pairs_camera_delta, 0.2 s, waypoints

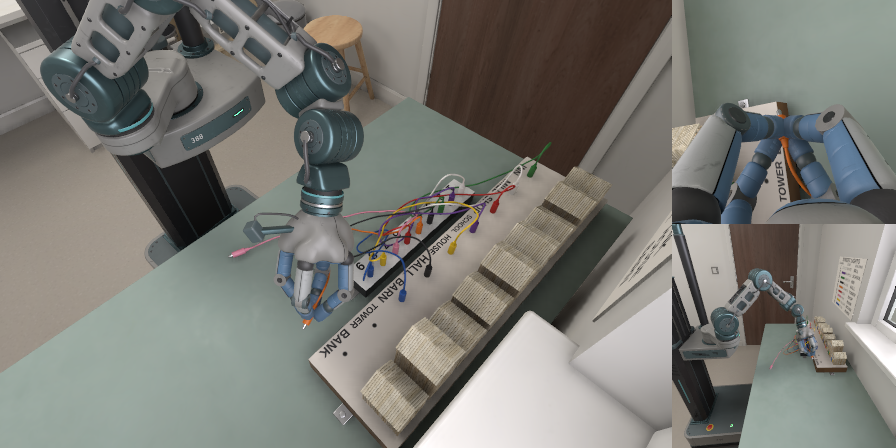R -41 129 602, -12 94 33, 26 -29 92, 6, tips 0 -9 153, 8 0 154, 0 16 157, -16 0 157. Camera 1404, -5 -60 -80

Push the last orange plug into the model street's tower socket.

position x=+12 y=-3 z=-3 rotation rx=+8.2 ry=+5.2 rz=-0.6 grip=-6 thumb thumb_x=+0 thumb_y=+14 thumb_z=-8 index index_x=-24 index_y=+0 index_z=-18 middle middle_x=+0 middle_y=-32 middle_z=-22 ring ring_x=+31 ring_y=+0 ring_z=-21
